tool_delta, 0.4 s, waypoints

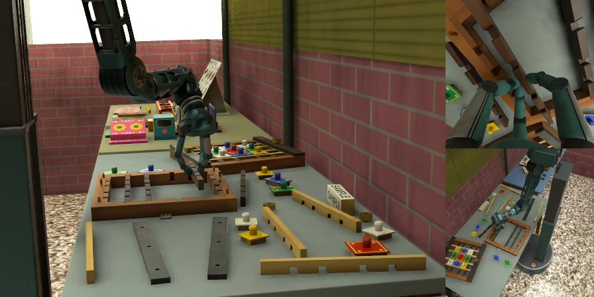R -75 366 1638, -1 100 -4, -62 3 78, 6, tips 0 -6 151, 18 11 151, -6 3 151. Base. Camera 438, -1 19 98, 100 3 0

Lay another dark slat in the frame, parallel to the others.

R500500508500500500494t500512493i483490491m516491489 B500500500
